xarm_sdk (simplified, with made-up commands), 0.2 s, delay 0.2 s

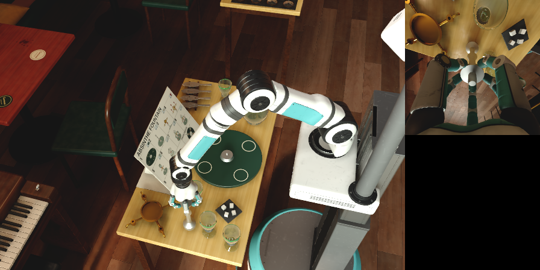R 548 232 201, 0 0 -100, -84 55 0, 42, tips 0 -30 146, 28 -9 146, 17 23 146, -17 23 146, -28 -9 146. Base. Camera 204 952 1609, 21 -59 -78, -96 -27 -5
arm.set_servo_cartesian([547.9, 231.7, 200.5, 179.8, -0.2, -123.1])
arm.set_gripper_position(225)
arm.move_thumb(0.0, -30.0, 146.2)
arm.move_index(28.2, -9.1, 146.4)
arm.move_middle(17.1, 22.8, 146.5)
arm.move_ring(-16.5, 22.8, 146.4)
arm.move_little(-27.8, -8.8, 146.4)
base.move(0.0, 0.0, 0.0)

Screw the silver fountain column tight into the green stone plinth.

arm.set_servo_cartesian([548.1, 230.3, 234.8, 179.8, -0.2, -123.1])
arm.set_gripper_position(144)
arm.move_thumb(0.0, -18.8, 141.2)
arm.move_index(12.4, -4.5, 139.4)
arm.move_middle(8.3, 11.2, 139.9)
arm.move_ring(-8.2, 11.2, 139.9)
arm.move_little(-13.0, -4.4, 139.5)
base.move(-0.2, -0.2, 0.0)
